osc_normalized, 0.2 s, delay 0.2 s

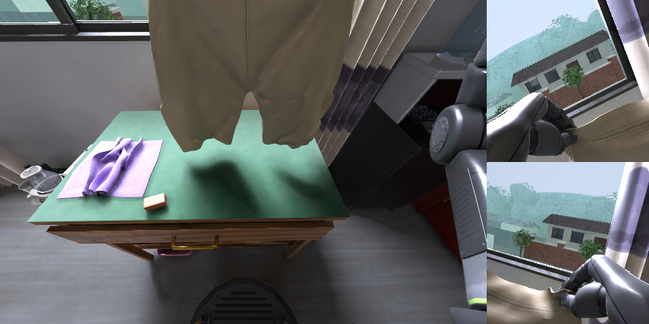R 626 -172 670, 42 56 -72, 86 2 51, 0, tips 16 43 124, 23 53 126, 8 53 126, -12 47 122, -28 49 109. L 619 144 667, 50 -25 -83, -86 -1 -51, 0, tips 16 -42 125, 22 -54 127, 4 -49 126, -13 -47 122, -27 -49 109. Base. Head 0 39. Camera 171 0 631, 65 0 -76, 0 -100 0

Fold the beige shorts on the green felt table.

[0.000, 0.000, 0.000, 0.000, 0.000, 0.000, 1.00, 0.000, 0.000, 0.000, 0.000, 0.000, 0.000, 0.000, 0.000, 0.000, 0.000, 0.000, 0.000, 0.000, 0.000, 0.000, 0.000, 0.000, 0.000, 0.000, 0.000, 0.000, 1.00, 0.000, 0.000, 0.000, 0.000, 0.000, 0.000, 0.000, 0.000, 0.000, 0.000, 0.000, 0.000, 0.000, 0.000, 0.000, 0.000, 0.000, 0.000, 0.000, 0.000]
